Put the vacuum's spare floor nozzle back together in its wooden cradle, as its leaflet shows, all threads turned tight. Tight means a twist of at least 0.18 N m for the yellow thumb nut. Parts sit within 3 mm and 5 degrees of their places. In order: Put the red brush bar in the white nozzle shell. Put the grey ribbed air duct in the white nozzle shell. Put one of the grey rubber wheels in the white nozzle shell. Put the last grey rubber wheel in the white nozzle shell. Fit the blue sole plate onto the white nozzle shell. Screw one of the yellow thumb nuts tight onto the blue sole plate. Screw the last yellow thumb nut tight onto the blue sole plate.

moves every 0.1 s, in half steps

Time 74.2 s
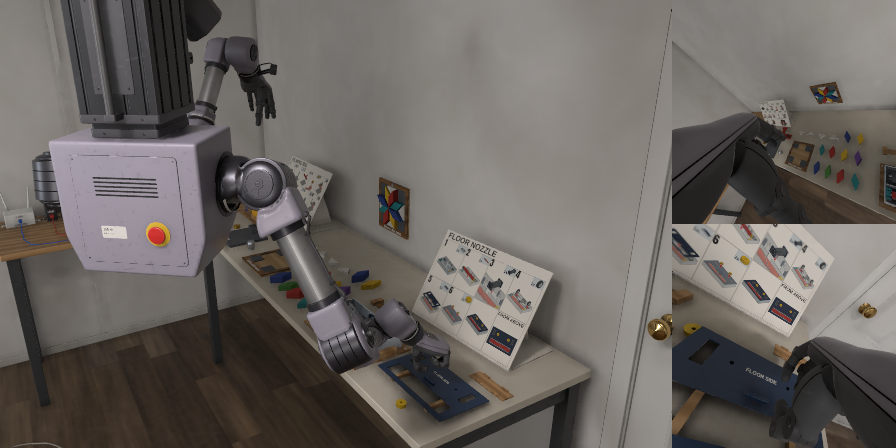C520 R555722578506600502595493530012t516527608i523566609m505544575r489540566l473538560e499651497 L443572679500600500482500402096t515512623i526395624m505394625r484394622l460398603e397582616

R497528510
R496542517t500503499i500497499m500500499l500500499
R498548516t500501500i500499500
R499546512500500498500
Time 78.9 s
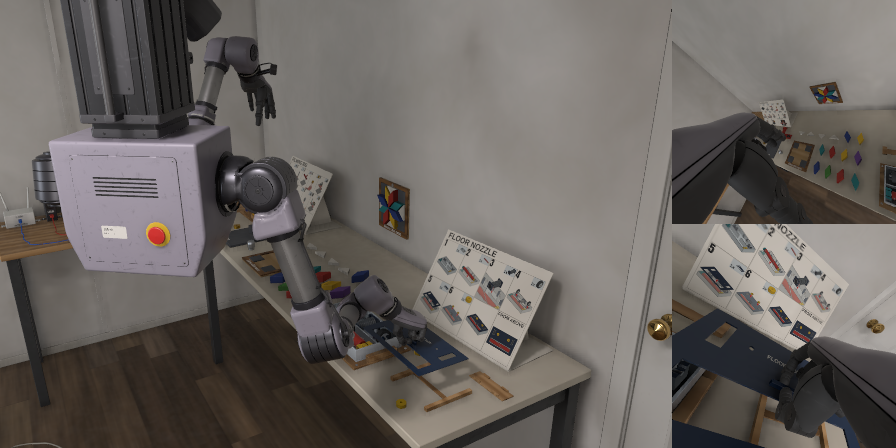C520 R543716603507600502595493530000t516542607i522558609m505545563r488542556l472540551e487659516 L443572679500600500482500402096t515512623i526395624m505394625r484394622l460398603e397582616

R448482596
R448488596
R446494598
R446502598
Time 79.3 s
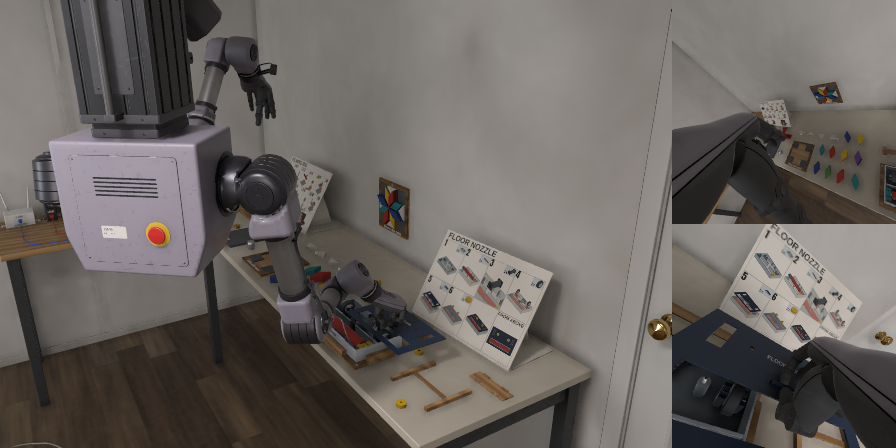C520 R531714623508600502595492530000t516542607i522558609m505545563r488542556l472540551e476661536 L443572679500600500482500402096t515512623i526395624m505394625r484394622l460398603e398582616

R448510596
R449516592500498498500
R459520573
R471522553
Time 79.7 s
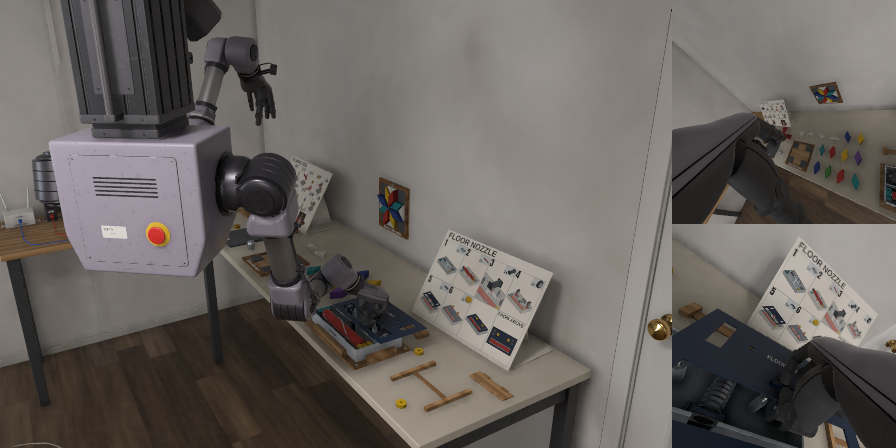C520 R522717639509600501595491531000t516542607i522558609m505545563r488542556l472540551e469656554 L443572679500600500482500402096t515512623i526395624m505394625r484394622l460398603e398582616

R487516528
R493508513
hold
hold
hold
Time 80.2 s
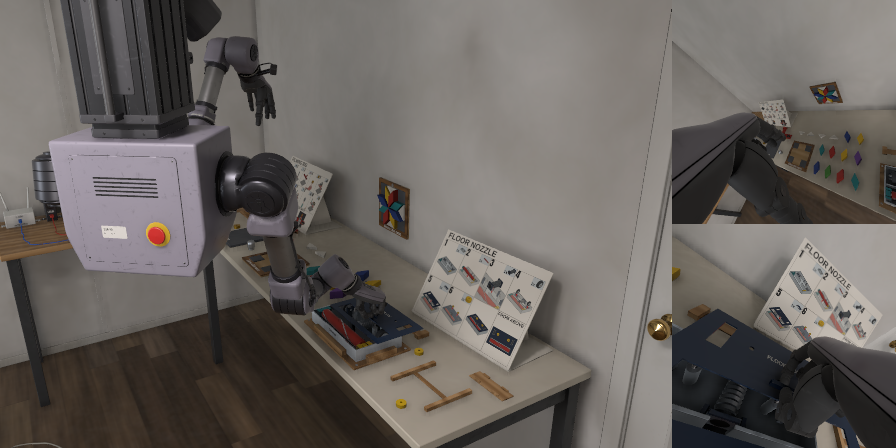C520 R520719643509600502595491531000t516542607i522558609m505545563r488542556l472540551e468655559 L443572679500600500482500402096t515512623i526395624m505394625r484394622l460398603e398582616

hold
hold
R483502506
R465504514502500500500
R456504519
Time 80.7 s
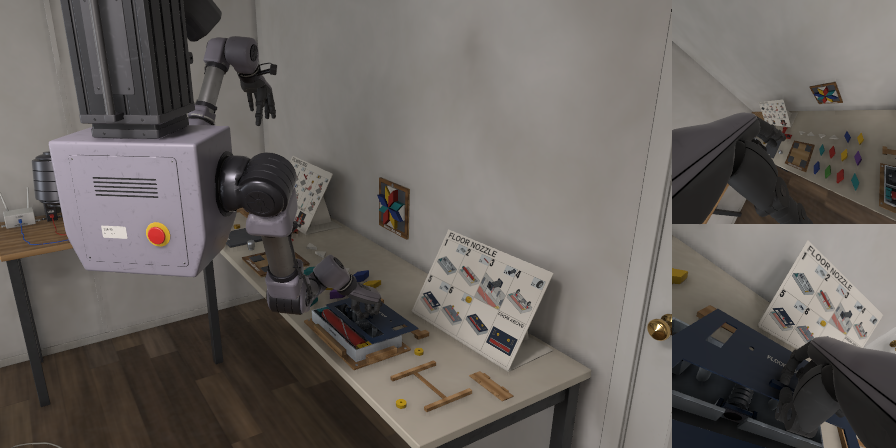C520 R517720644509600502595491531000t516542607i522558609m505545563r488542556l472540551e466654559 L443572679500600500482500402096t515512623i526395624m505394625r484394622l460398603e397582616

R457502517
R457504517
R459506514502500498500
R469504511
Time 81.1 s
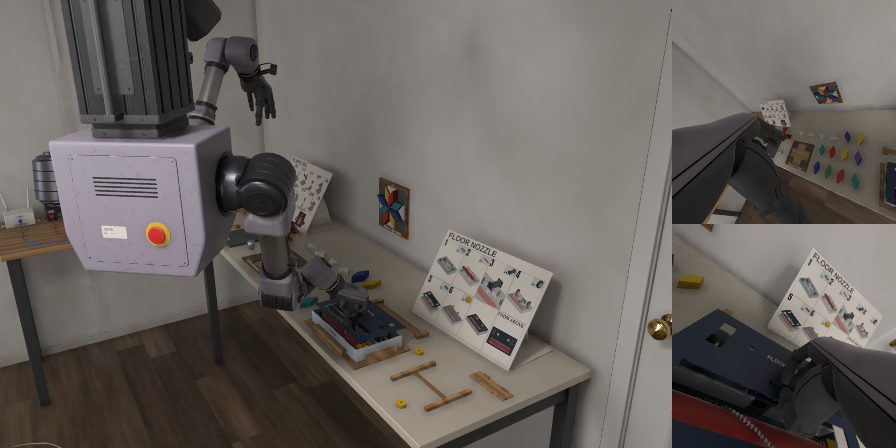C520 R507721648510599503595490531000t516542607i522558609m505545563r488542556l472540551e461653562 L443572679500600500482500402096t515512623i526395624m505394625r484394622l460398603e397582616

R477502508
R490504505
R496510502
R500512500
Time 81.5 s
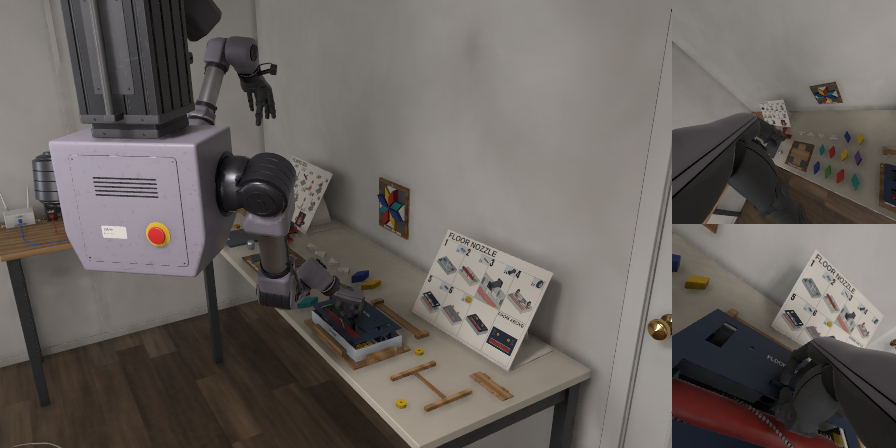C520 R505722649510599503595490531000t516542607i522558609m505545563r488542556l472540551e460652563 L443572679500600500482500402096t515512623i526395624m505394625r484394622l460398603e397582616

R500510500
R502510500
R502512500
R500510500
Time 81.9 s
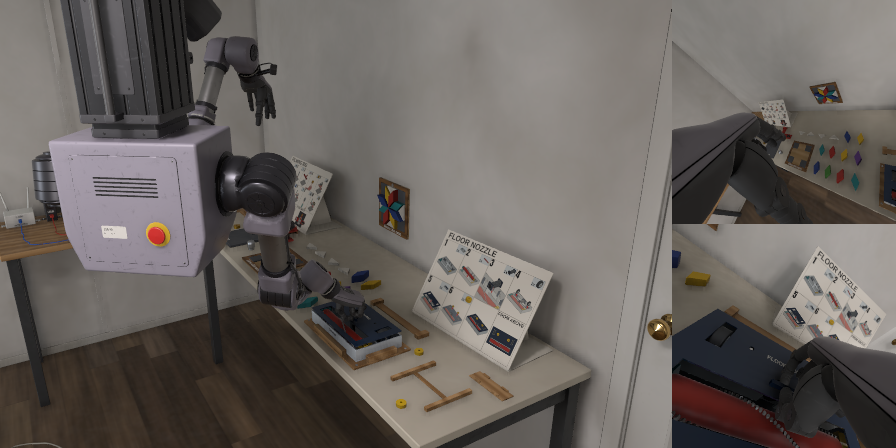C520 R505725649510599503595490531000t516542607i522558609m505545563r488542556l472540551e460652564 L443572679500600500482500402096t515512623i526395624m505394625r484394622l460398603e397582616

R500506502
R500504500
R502502498
R502502496
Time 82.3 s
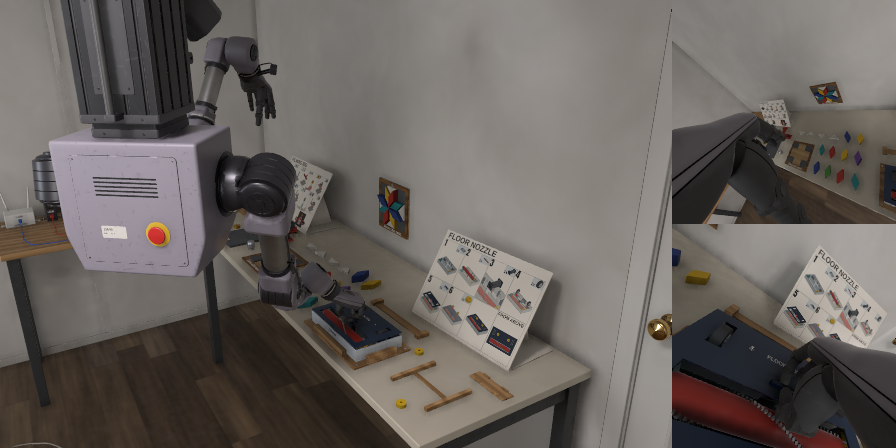C520 R505726648510599503595490531000t516542607i522558609m505545563r488542556l472540551e460652564 L443572679500600500482500402096t515512623i526395624m505394625r484394622l460398603e397582616

R500502500
R500504502
R500506502
hold
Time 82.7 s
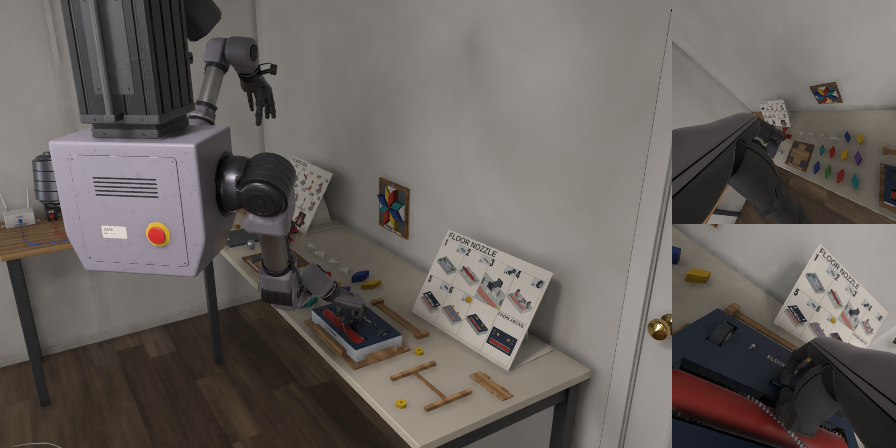C520 R505727648510599503595490531000t516542607i522558609m505545563r488542556l472540551e461652565 L443572679500600500482500402096t515512623i526395624m505394625r484394622l460398603e397582616

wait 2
R500502500t501510495i499490494
Rt499500500i500499500
Rt500499500i500501500
hold
